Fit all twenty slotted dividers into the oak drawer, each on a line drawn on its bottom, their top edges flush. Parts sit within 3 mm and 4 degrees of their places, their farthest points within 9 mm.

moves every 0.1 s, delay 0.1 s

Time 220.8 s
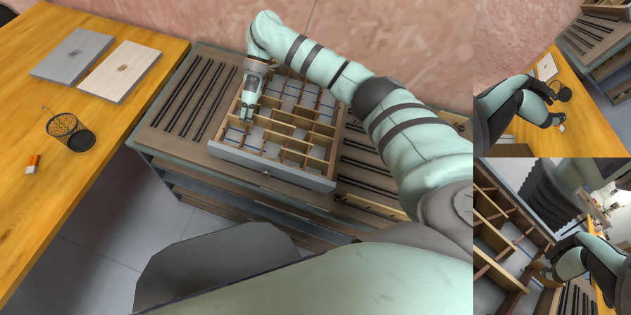C564 R514617345499600497466497406017t513525604i518554605m504554606e573574321 L384589291501600500484500401025t513480604i518442605m503442605e378511203

R501499504508500497500
R501501502506500498500
R501504501
R501506500
R501507499
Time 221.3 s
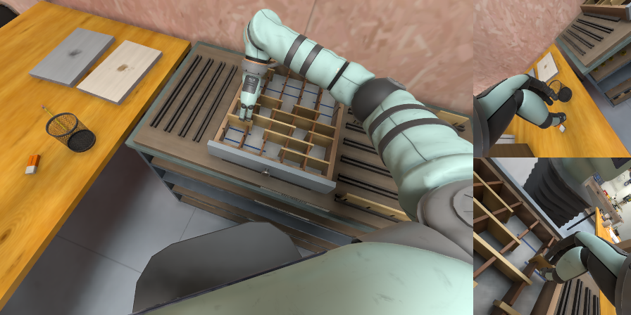C564 R514619347502600505466506406017t513525604i518554605m504553605e573575321 L384589291501600500484500401025t513480604i518442605m503442605e378511203

R501509499m500501500
R502510499i499501501m500502500
R502510500
R501508500
R501505499
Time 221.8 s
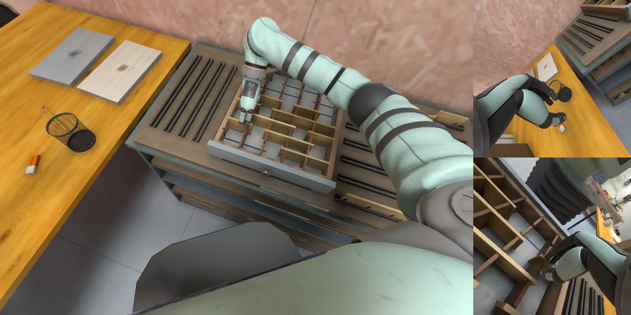C564 R514623347502600505466505406017t513525604i518553605m504555605e572578320 L384589291501600500484500401025t513480604i518442605m503442605e378512203

R501503499i500502501
hold
R500502500i500503501m500499500
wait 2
R501496500t500497500i500507500m500503500
R502488500500502501500t500496500i500509500m500504500
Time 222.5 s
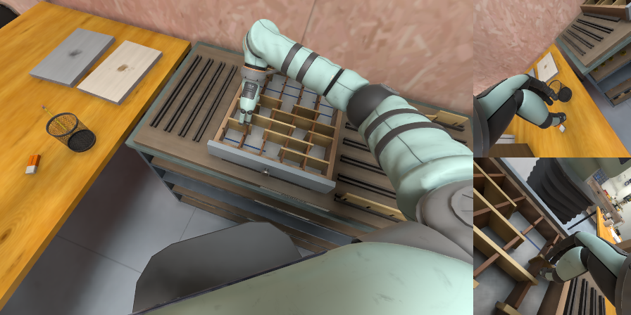C563 R514623347502600505466505406016t513525604i518553605m504554605e571578320 L384589291501600500484500401025t513480604i518442605m503442605e378512203

R506477501500512501500i500505500
R512471501500524501500i500501500
R518473501500532502500i500498500e535498489
R520478502499537503500
R520483504499540503500
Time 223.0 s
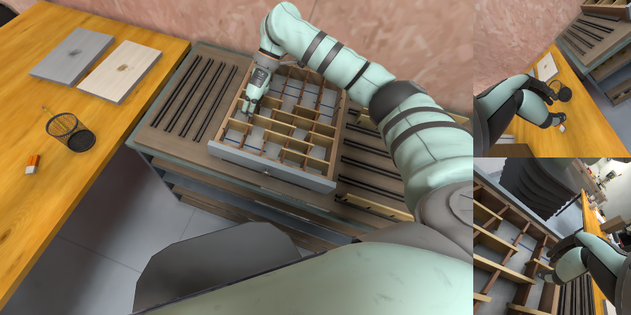C564 R518613348502600505438505422025t512521604i518559606m504558605e583575318 L384589291501600500484500401025t513480604i518442605m503442605e379511203

R520485504499541502500
R520486503499540502500
R519488503499539502500
R519489503499538502500e528496478
R518490503499536501500e524494481
